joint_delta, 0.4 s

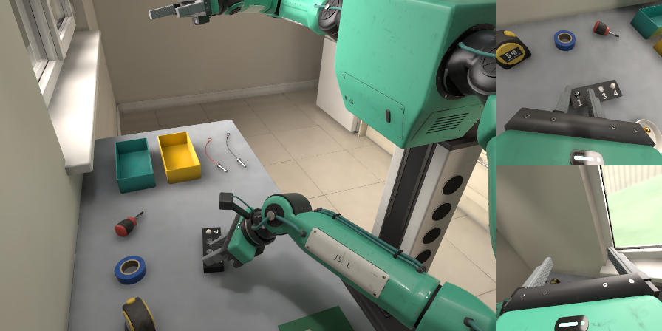R joints 33 88 -22 136 40 -24 -114, 544 -297 450, 88 46 -8, 45 -88 -16, 110. L joints 39 47 -66 119 27 -53 -141, 557 115 49, 59 -40 -70, -56 -83 0, 30. Torso joints 655. Camera 649 609 602, -27 -79 -56, -95 33 0

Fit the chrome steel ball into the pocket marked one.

R499501500500497501502500 L526557534599558441509500
